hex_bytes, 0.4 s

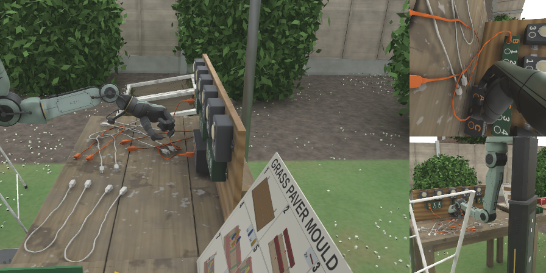R -122 549 1304, 60 62 -51, 64 2 77, 15, tips 22 33 128, 23 80 130, 8 53 89, -13 49 80. Base. Camera 613, 1 38 92, 100 -3 0

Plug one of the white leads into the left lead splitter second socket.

85877DAB978A80689DFB880B8997D881F7777D78007FE7D78088027D2800800800
